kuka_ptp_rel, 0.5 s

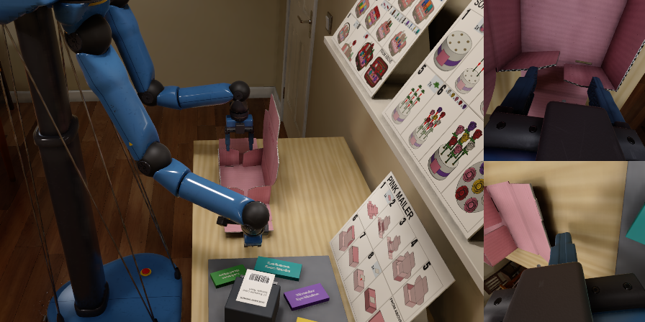R joints 29 20 60 30 -97 -30, 488 -318 35, 0 56 -83, 0 -83 -56, 0. L joints -12 10 92 0 -101 -78, 487 130 91, 1 0 -100, -100 0 -1, 74. Torso joints 793. Base. Camera 363 -1469 1049, 7 84 -54, 100 -7 1

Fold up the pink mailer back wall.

R: PTP_REL {A1 -0.61, A2 0.55, A3 -2.44, A4 0.07, A5 1.93, A6 -0.41}
R: GRIP(0.4)
L: PTP_REL {A1 -0.17, A2 0.05, A3 -0.28, A4 0.00, A5 0.21, A6 0.17}
L: GRIP(74.9)
